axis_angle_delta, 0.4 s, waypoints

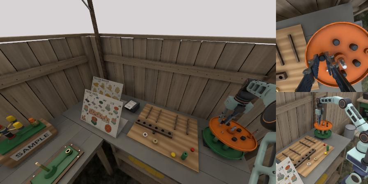R 675 -5 207, 1 2 -100, 25 -97 -2, 20. Base. Camera -12 191 727, 64 52 -57, 63 -77 0

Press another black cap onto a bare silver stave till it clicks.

position: -0.2 -0.1 -1.7; rotation: -1.00 0.10 0.00 0.7; gripper: 0.0
base: 0.0 0.0 0.0
